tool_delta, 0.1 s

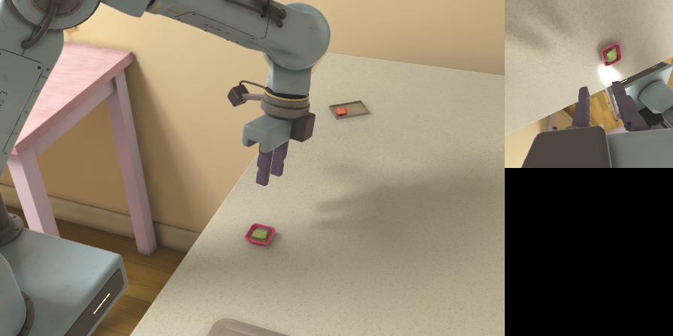R 7 551 760, -17 97 -19, -50 -25 -83, 32. Base. Camera 634, -3 59 81, 100 5 0

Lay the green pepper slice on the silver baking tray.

R505525529497509487500 B500500500
